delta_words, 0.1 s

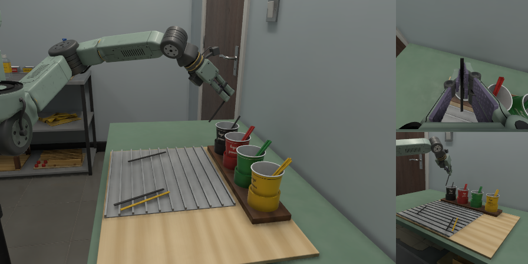R 101 223 987, 68 65 33, 47 -4 -88, 7. Base. Camera 455, 1 35 94, 100 -4 0

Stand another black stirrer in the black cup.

R right 30 down 4 near 1 tipaway 5 ccw 1 tipright 8 open 1 B500500500
